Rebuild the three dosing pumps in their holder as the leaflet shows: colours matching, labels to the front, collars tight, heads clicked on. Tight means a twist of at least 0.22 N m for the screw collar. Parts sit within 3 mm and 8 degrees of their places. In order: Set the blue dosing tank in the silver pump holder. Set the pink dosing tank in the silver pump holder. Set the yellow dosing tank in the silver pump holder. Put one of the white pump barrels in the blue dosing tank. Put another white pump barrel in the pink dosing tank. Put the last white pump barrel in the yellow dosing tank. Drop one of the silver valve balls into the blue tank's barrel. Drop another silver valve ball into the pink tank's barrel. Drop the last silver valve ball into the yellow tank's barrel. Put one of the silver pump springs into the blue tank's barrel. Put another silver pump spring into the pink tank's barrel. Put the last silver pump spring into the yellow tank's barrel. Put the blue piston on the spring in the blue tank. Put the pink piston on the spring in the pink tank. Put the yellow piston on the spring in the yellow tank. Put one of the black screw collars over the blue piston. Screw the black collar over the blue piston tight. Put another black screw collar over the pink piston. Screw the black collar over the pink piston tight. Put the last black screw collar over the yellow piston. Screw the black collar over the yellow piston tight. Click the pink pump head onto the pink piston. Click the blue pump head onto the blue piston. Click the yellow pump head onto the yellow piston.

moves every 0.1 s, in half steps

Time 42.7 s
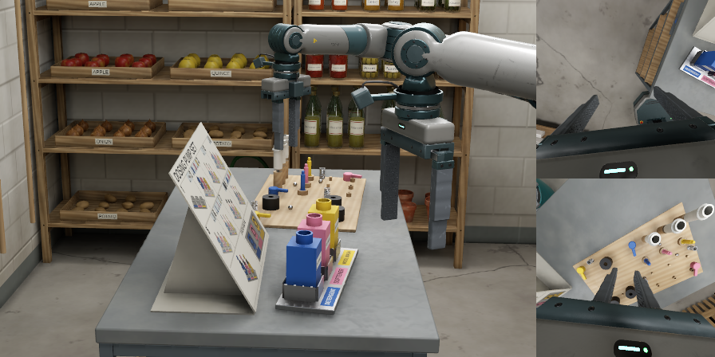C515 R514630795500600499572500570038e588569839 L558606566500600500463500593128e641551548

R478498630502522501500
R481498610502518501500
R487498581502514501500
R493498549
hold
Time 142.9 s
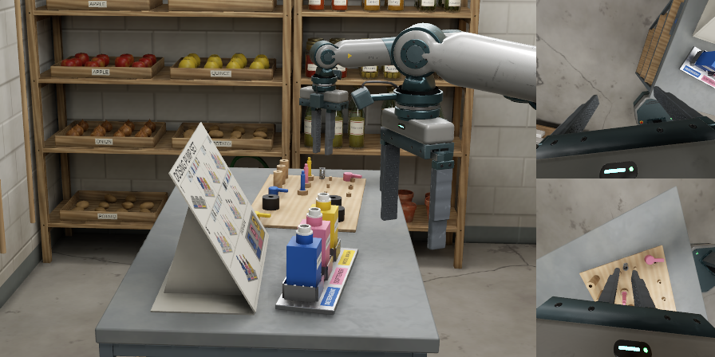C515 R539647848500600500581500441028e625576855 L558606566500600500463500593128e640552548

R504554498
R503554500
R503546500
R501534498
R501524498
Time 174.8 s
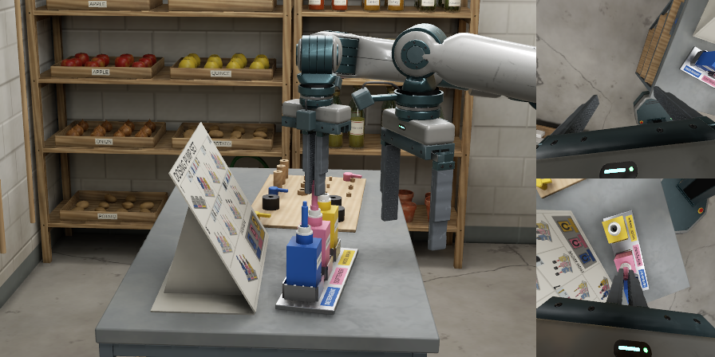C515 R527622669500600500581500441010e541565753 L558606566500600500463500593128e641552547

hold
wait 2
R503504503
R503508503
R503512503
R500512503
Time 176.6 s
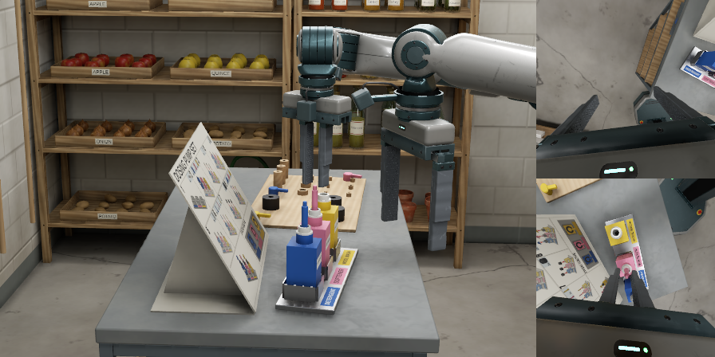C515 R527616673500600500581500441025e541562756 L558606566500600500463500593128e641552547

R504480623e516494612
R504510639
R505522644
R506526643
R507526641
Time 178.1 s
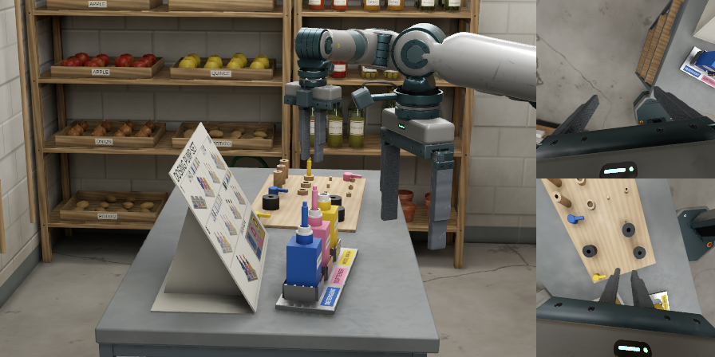C515 R529628760501600500581499441025e576572830 L558606566500600500463500593128e641552547

R506526640
R506526640
R506526640
R507526641
R507526641
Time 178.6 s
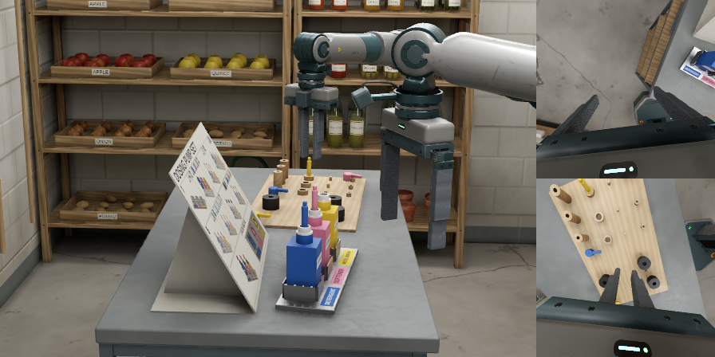C515 R529635790501600500581499441025e595574843 L558606566500600500463500593128e640552547

R507526641
R506526640
R506526640
R507526641e550504521
R507524639e543504517
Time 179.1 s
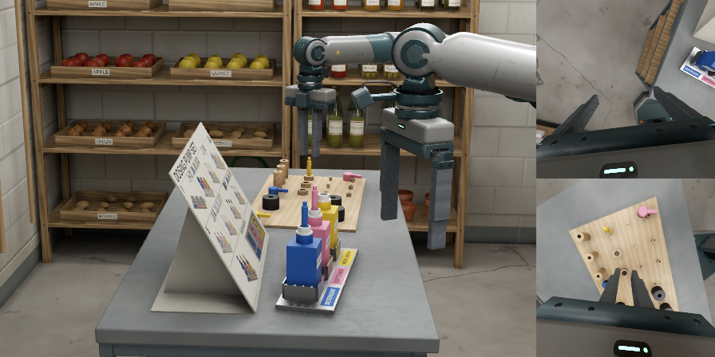C515 R529641820501600499581499441025e609574850 L558606566500600500463500593128e640552548

R506524633e534504515
R505520622e524502509
R506516596e515500507
R506510565e507502504
R503504534
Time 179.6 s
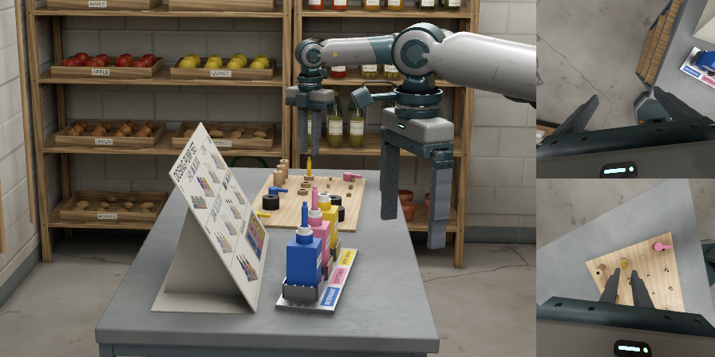C515 R530645842501600499581499441025e615575852 L558606566500600500463500593128e640552548

hold
hold
hold
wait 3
R504496495
hold
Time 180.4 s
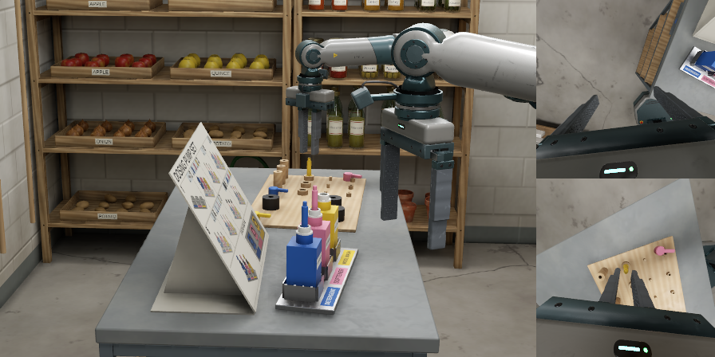C515 R530646845500600500581500441025e615575852 L558606566500600500463500593128e640552548

R504496495
hold
hold
hold
R501512498
R501526498
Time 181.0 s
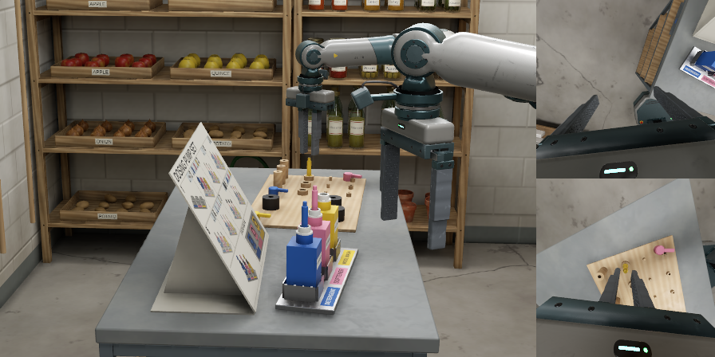C515 R530647844500600500581500441025e615575852 L558606566500600500463500593128e640552548

R503538500
R503542500
R504538498
R504530498
hold
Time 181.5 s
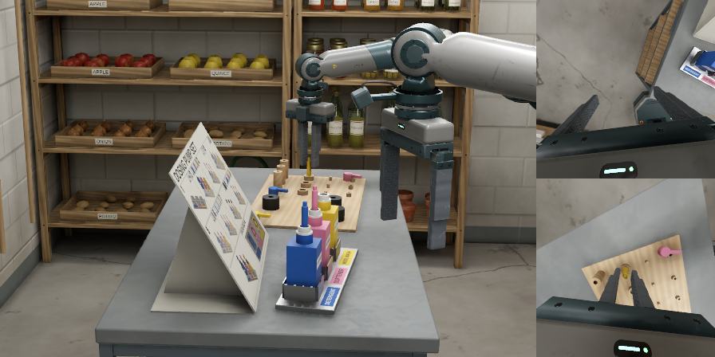C515 R530655844501600500581500441025e614575852 L558606566500600500463500593128e640552548

R503506500
hold
hold
hold
R501498498499500502474
hold
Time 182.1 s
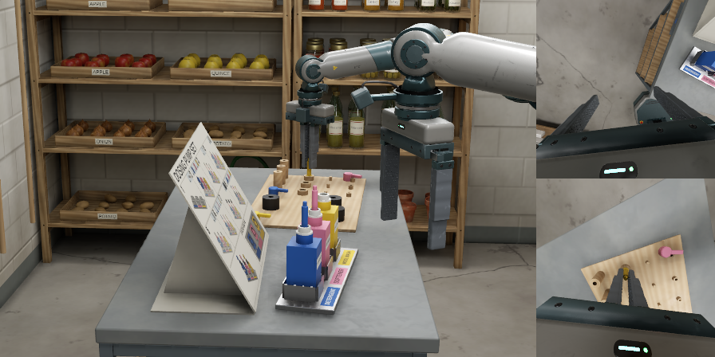C515 R530656844500600500581500441011e614575852 L558606566500600500463500593128e640552548

hold
hold
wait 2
R503478497
R503460490
R504446454
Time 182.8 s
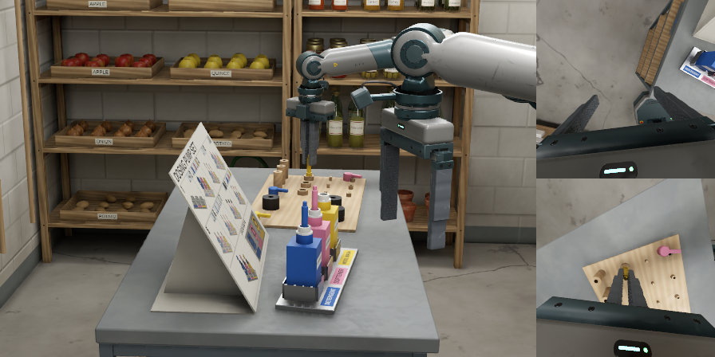C515 R530653844500600500581500441011e615575852 L558606566500600500463500593128e640552548

R504444414
R502450382
R502458369501500498500
R505464363
R505466363
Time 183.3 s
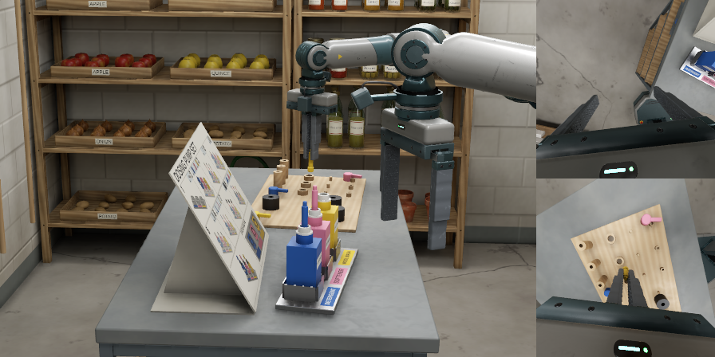C515 R530644822500600501581501441010e611574851 L558606566500600500463500593128e640552548

R505466363
R503466362
R504466360
R504466360
R505466363e419494456 Le496502502
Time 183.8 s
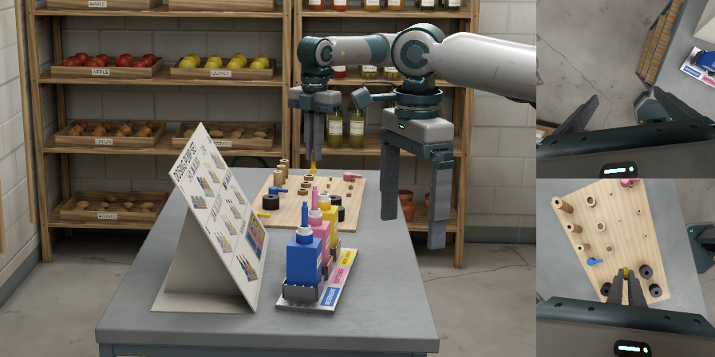C515 R531637793500600501581500441010e598575845 L558606566500600500463500593128e640552548

R505466363
R505464363
R505464363
R503466362
R503466362
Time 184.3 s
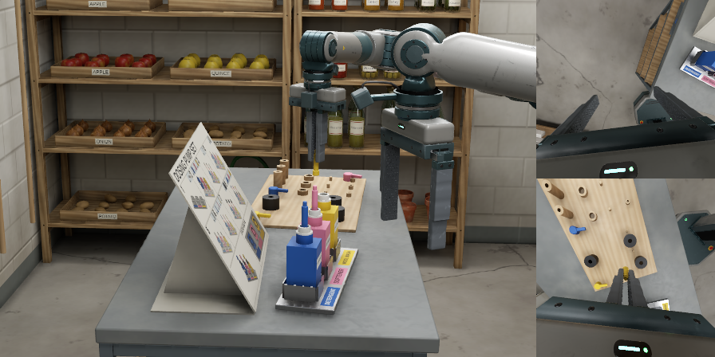C515 R531630765500600501581500441010e580573833 L558606566500600500463500593128e640552548

R503466362e407482412
R503466362e411476407
R505466363
R505466363
R505466363
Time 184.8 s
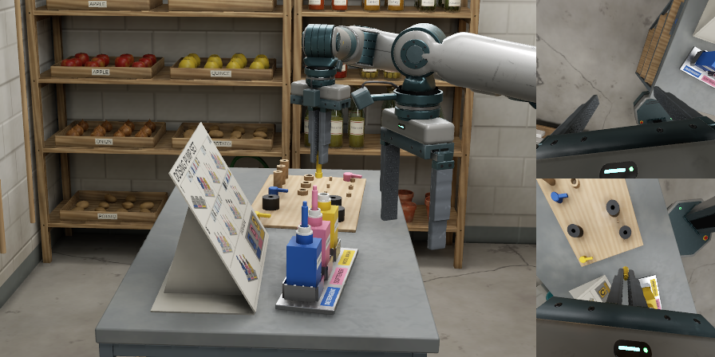C515 R532623733500600501581500441010e562569814 L558606566500600500463500593128e640552547

R505466363
R503466362
R505468363
R504474370e451476381
R504482383
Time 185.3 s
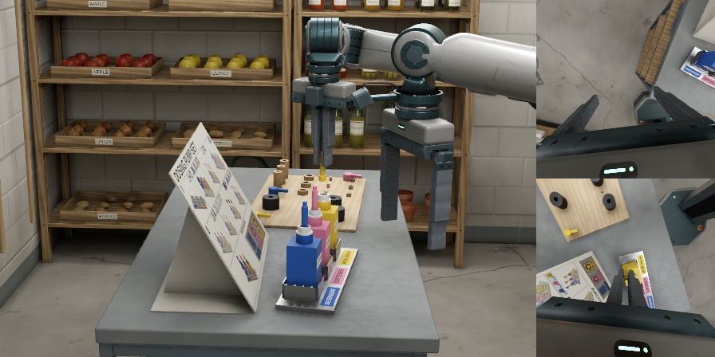C515 R532617704501600501581500441010e548564789 L558606566500600500463500593128e641552547

R505496413
R503506443
R502510473
hold
hold
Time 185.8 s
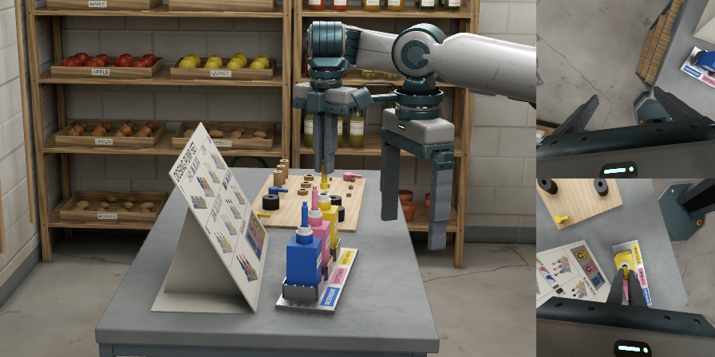C515 R533618694500600500581500441010e545563777 L558606566500600500463500593128e641552547

hold
hold
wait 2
R502498504
hold
R502498504
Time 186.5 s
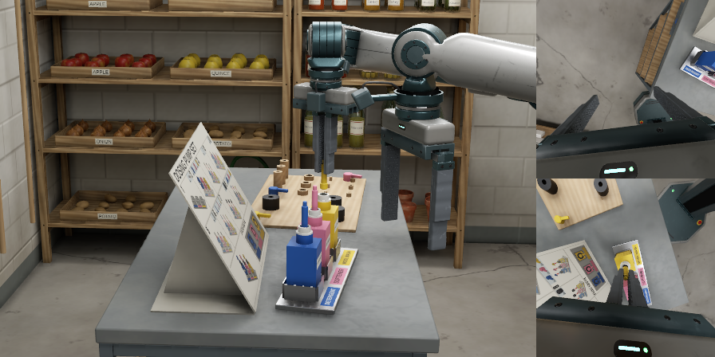C515 R532618694500600500581500441010e545563778 L558606566500600500463500593128e641552547

hold
hold
R502504501
R502508501
R502514501
R502516501
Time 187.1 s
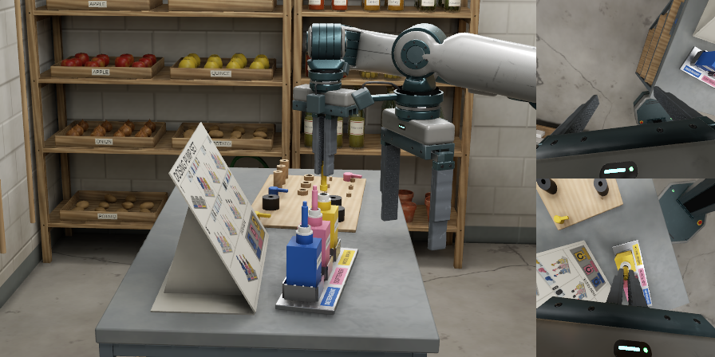C515 R532619695500600500581500441010e545564778 L558606566500600500463500593128e641552547

R502516501
R502514501
hold
hold
hold
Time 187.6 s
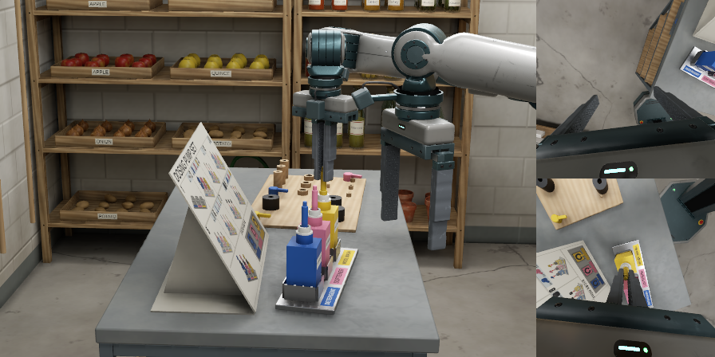C515 R532622695500600500581500441010e545566778 L558606566500600500463500593128e641552547

hold
R502504501
R502510501
R503514503
R504512501
R504508501
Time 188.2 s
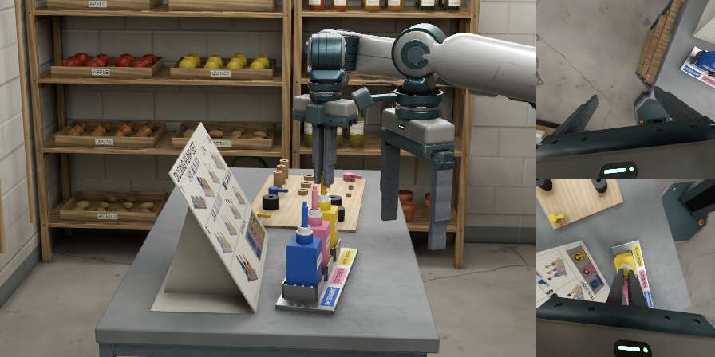C515 R532624695500600500581500441010e545567778 L558606566500600500463500593128e641552547

R502502501499500502515
hold
hold
hold
R502496501
R503482500
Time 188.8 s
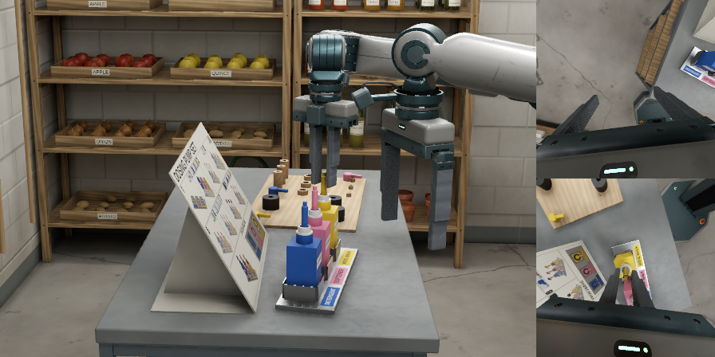C515 R532625695500600500581500441025e545567779 L558606566500600500463500593128e641552547

R502460501
R497432513500494500500
R494418529502486501500
R488438552500474500500
R482472571500464500530
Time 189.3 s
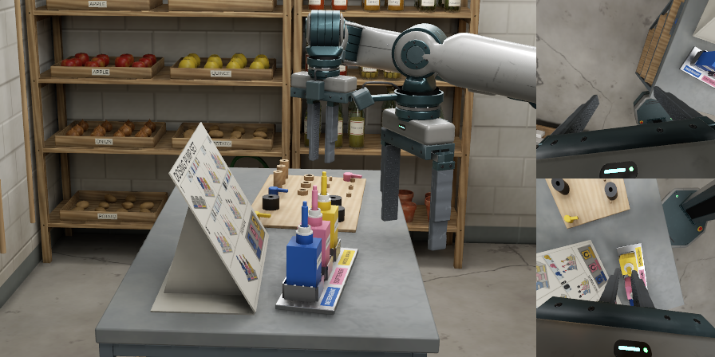C515 R531612700500600500586500449025e546562781 L558606566500600500463500593128e641552547

R475506586501456498500
R473526589500454500500e525518567
R473538589500454500500e526528569
R475544589500454500500e529528568
R475548589500454500500
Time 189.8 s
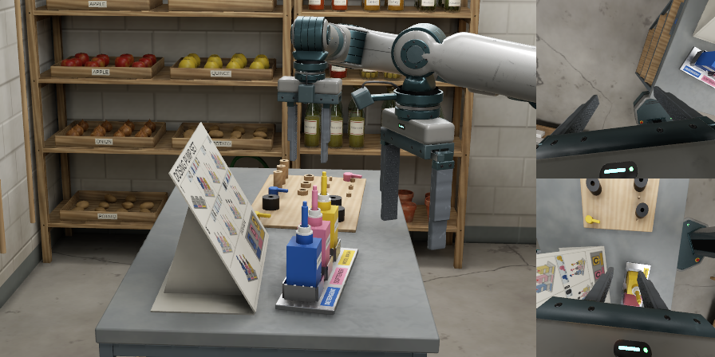C515 R525618716500600500597500477055e551566796 L558606566500600500463500593128e641552547

R475548589502454501500
R475550589502454501500
R475548589502452501500
R475548589500452500500
R474548588500454500500
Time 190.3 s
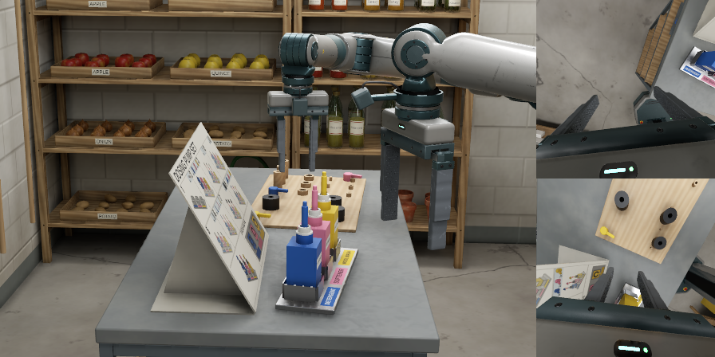C515 R519629737500600500599500515055e559572810 L558606566500600500463500593128e641552547

R474548588500454500500
R473548589502454501500
R475548589502454501500
R475548589500454500500
R475550589500454500500
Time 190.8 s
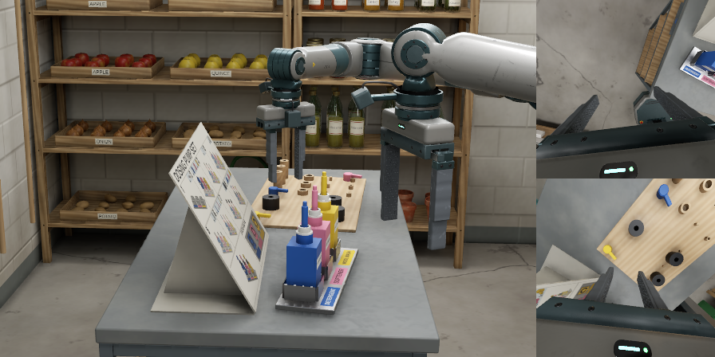C515 R513639754500600500590500543055e567577820 L558606566500600500463500593128e641552547

R474548588500452500500e530506533
R474548588502454501500e527506527
R475546586500454503500
R476544582502456501500
R480540574502460501500
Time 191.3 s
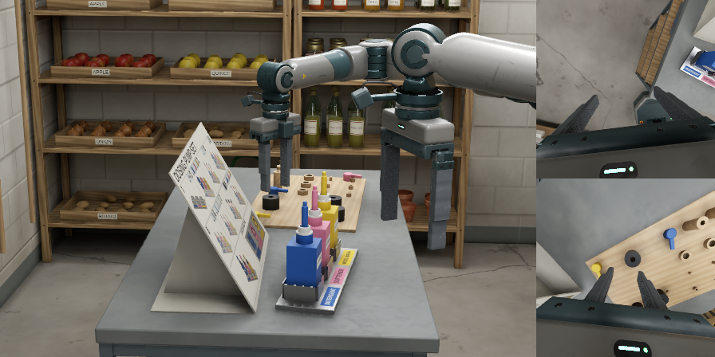C515 R507650773500600500568500573055e573579827 L558606566500600500463500593128e640552547

R484530557500470500500
R491520539500480500500
R496508520
hold
R502498501
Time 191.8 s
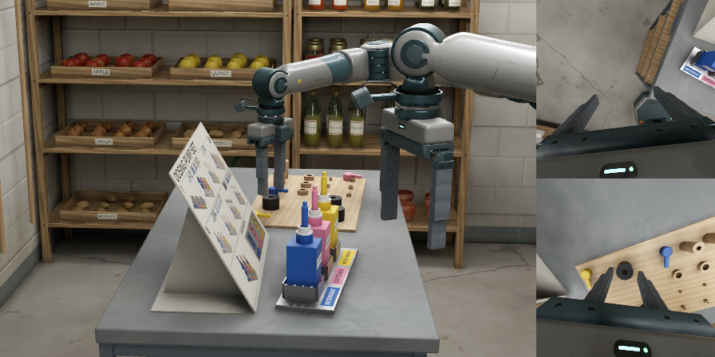C515 R505654780501600500559500581055e575580829 L558606566500600500463500593128e640552547

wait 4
R503496497
hold
hold
hold
R503508497
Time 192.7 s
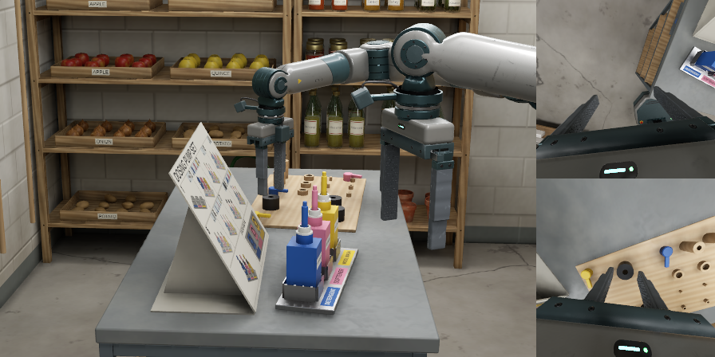C515 R505654780501600500559500580055e575580828 L558606566500600500463500593128e640552547

R504520495
R503530497
R501532498
R503530500
R503528500
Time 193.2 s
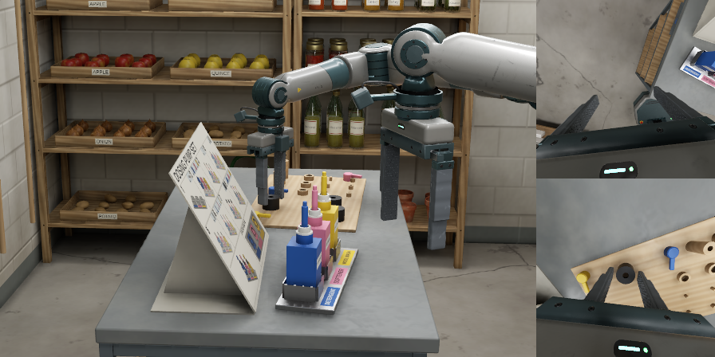C515 R505661779501600500559500580055e574582828 L558606566500600500463500593128e640552547

hold
hold
R503500500
R503498500499498502477
hold
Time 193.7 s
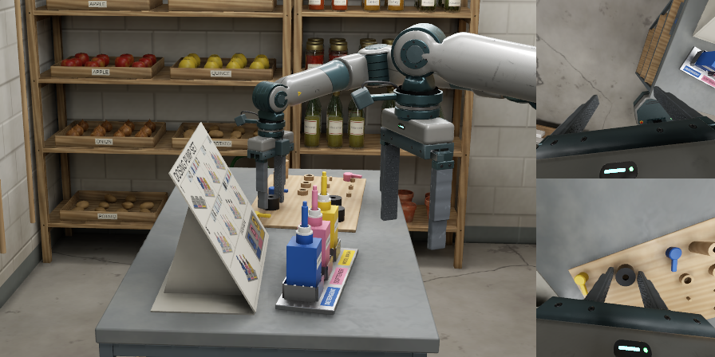C515 R505662779500600500559500581043e574582828 L558606566500600500463500593128e640552547

hold
hold
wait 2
R503478497
R504456493
R506424474500494500500
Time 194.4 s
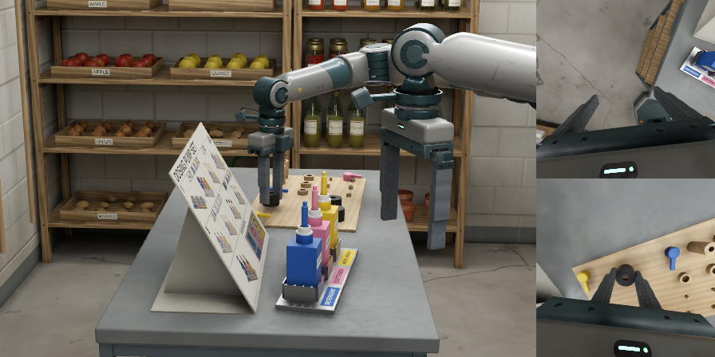C515 R505659779500600499559501581042e575582828 L558606566500600500463500593128e640552547

R510402451500486500500
R510396422501476498500
R512404401501470498500e453470456
R515420385501466498500
R517432376500464500500
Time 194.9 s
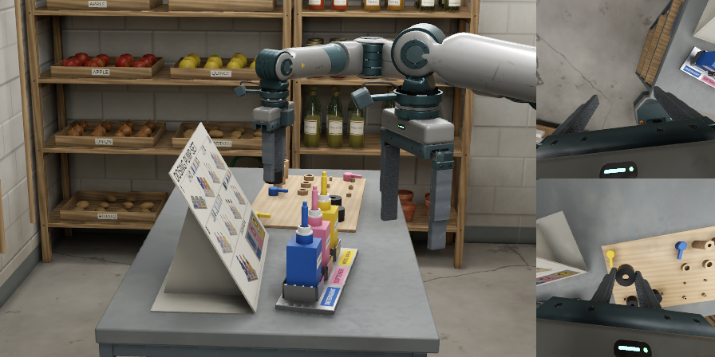C515 R506641764500600500545500589042e569576822 L558606566500600500463500593128e640552548

R520442370500462500500
R519448368500462500500
R518452366500460500500
R518454366500460500500
R518456364500460500500
